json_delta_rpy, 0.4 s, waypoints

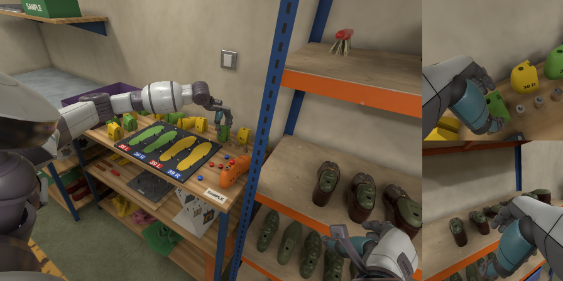R 689 -281 1082, 39 58 -72, 90 -38 19, 79, tips 21 8 153, 30 108 155, 6 108 154. L 873 436 928, 8 -19 -98, -93 -37 0, 64, tips 21 -16 153, 30 -100 155, 6 -100 154. Base. Camera 268 -335 1514, 47 68 -57, 84 -54 4

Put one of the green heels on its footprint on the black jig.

{"right": {"position": {"x": 0.1, "y": 0.1, "z": 0.1}, "thumb": {"thumb_x": 0.3, "thumb_y": -0.2, "thumb_z": 0.0}, "index": {"index_x": 0.0, "index_y": 0.2, "index_z": 0.0}, "middle": {"middle_x": 0.0, "middle_y": 0.2, "middle_z": 0.0}}, "left": {"position": {"x": 0.8, "y": -0.4, "z": -37.2}, "rotation": {"roll": 0.0, "pitch": 0.1, "yaw": 0.0}, "grip": 0.50, "thumb": {"thumb_x": 0.1, "thumb_y": -1.7, "thumb_z": 0.0}, "index": {"index_x": 0.0, "index_y": 1.7, "index_z": -1.0}, "middle": {"middle_x": 0.0, "middle_y": 2.5, "middle_z": 0.0}}, "base": {"forward": 0.2, "left": -0.1, "turn_left": 0.0}}
